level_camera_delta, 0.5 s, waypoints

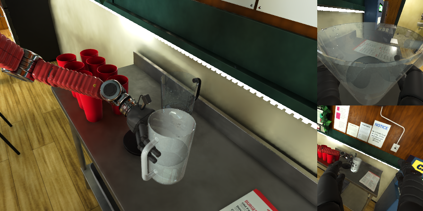R -247 121 -74, 62 7 78, 74 -37 -56, 126, tips 18 -74 147, 18 74 147, -18 74 147, -18 -74 147. L 45 493 468, 74 33 -59, -61 -5 -79, 119, tips 18 65 147, 18 -71 146, -18 -68 146, -18 63 147. Camera 638, 2 60 80, 100 -3 0

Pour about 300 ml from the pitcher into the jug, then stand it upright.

R499500500500500500500 L499522494502502499485t500463500i500555503m500561494r500443493
